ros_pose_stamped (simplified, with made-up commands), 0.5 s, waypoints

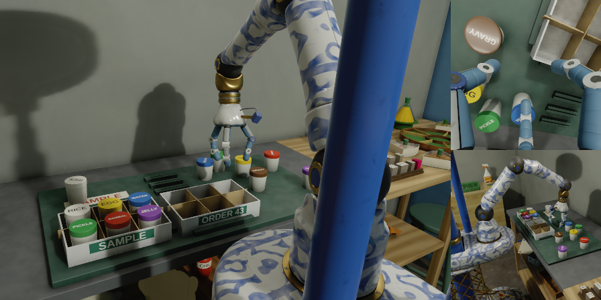R 514 -76 110, -17 3 -98, 18 98 0, 75, tips 0 -46 147, 39 23 147, -39 23 147. Base. Camera -250 398 453, 81 -48 -34, -50 -87 4
pose: {position: {x: 0.5138, y: -0.0760, z: 0.1100}, orientation: {x: -0.088, y: -0.992, z: -0.007, w: 0.087}}
gripper: {position: 0.0752}
thumb: {thumb_x: 0.0000, thumb_y: -0.0460, thumb_z: 0.1469}
index: {index_x: 0.0393, index_y: 0.0228, index_z: 0.1466}
middle: {middle_x: -0.0393, middle_y: 0.0227, middle_z: 0.1471}
base: {forward: 0.0000, left: 0.0000, turn_left: 0.000}

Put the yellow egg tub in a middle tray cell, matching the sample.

pose: {position: {x: 0.5805, y: -0.1623, z: 0.1030}, orientation: {x: -0.191, y: -0.982, z: -0.004, w: -0.001}}
gripper: {position: 0.0765}
thumb: {thumb_x: 0.0000, thumb_y: -0.0464, thumb_z: 0.1469}
index: {index_x: 0.0400, index_y: 0.0231, index_z: 0.1466}
middle: {middle_x: -0.0400, middle_y: 0.0229, middle_z: 0.1471}
